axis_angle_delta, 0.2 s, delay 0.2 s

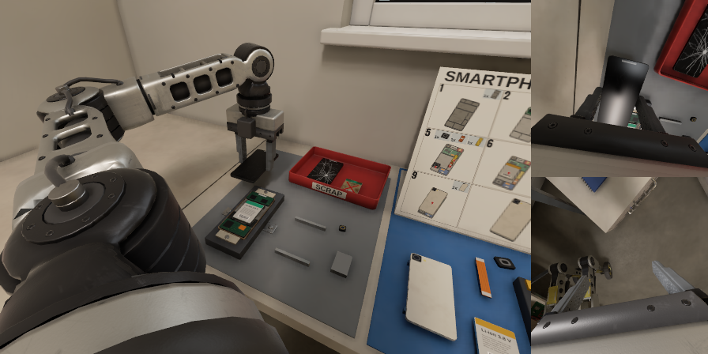R 283 -402 146, 0 0 -100, 0 -100 0, 110. L 300 535 69, 1 1 -100, 57 -82 0, 59. Base. Head 62 34. Camera 81 78 370, 39 73 -56, 88 -47 0

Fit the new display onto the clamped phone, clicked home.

right position: 0.0 0.0 0.0; rotation: 0.26 -0.94 -0.20 0.1
left position: -5.0 -7.3 -0.2; rotation: -0.54 0.54 -0.65 0.8; gripper: 4.9
base: 0.0 0.0 0.0
